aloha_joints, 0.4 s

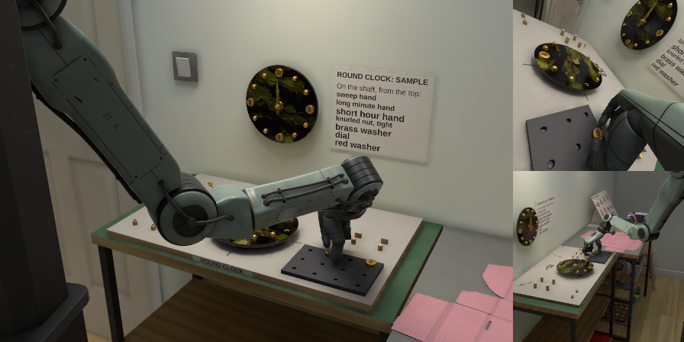R joints 54 22 72 35 -83 -73, 505 -369 881, 0 0 -100, 95 32 0, 15, tips 22 32 129, 23 80 130, 8 52 89, -13 48 80. Torso joints 768. Base. Camera -572 -467 1517, 90 22 -38, 23 -97 -2
[0.937, 0.385, 1.265, 0.619, -1.455, -1.276, 0.13, 0.022, 0.032, 0.129, 0.023, 0.080, 0.130, 0.008, 0.052, 0.089, -0.013, 0.048, 0.080, 0.768, 0.000, 0.000, 0.000]

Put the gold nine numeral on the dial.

[0.937, 0.385, 1.265, 0.619, -1.454, -1.276, 0.07, 0.022, 0.036, 0.128, 0.023, 0.075, 0.130, 0.008, 0.053, 0.089, -0.013, 0.048, 0.079, 0.768, 0.000, 0.000, 0.000]
